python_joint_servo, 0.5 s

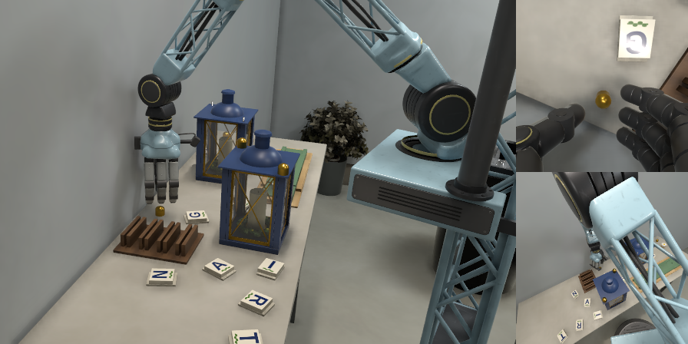R joints -32 44 -14 103 17 35 -125, 678 246 70, 0 0 -100, -68 73 0, 41, tips 0 -33 176, 30 30 178, 0 31 178, -30 31 178. Torso joints 580. Camera -131 1209 651, 44 -81 -38, -87 -50 7
arm.servo_j([-0.560, 0.767, -0.243, 1.798, 0.300, 0.613, -2.183])
arm.gripper.move(0.041)
arm.move_thumb(0.000, -0.033, 0.176)
arm.move_index(0.030, 0.030, 0.178)
arm.move_middle(0.000, 0.031, 0.178)
arm.move_ring(-0.030, 0.031, 0.178)
torso.move(0.580)

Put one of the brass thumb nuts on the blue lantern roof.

arm.servo_j([-0.553, 0.789, -0.232, 1.795, 0.302, 0.593, -2.184])
arm.gripper.move(0.038)
arm.move_thumb(0.000, -0.031, 0.176)
arm.move_middle(0.000, 0.030, 0.178)
arm.move_ring(-0.030, 0.030, 0.178)
